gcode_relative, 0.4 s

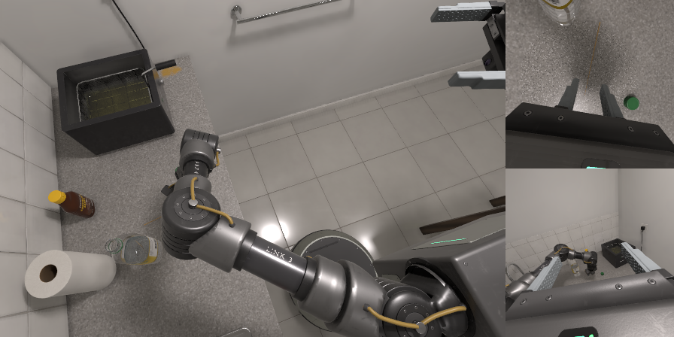R 406 91 646, 36 93 -8, 93 -35 4, 110. L 500 601 85, -7 43 -90, 99 15 0, 40. Camera 218 468 915, 34 -14 -93, -33 -94 2

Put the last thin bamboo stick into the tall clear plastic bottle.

T2 G91 G1 X0.1 Y0.1 Z-5.8 A0.0 B0.0 C0.0 S36.7
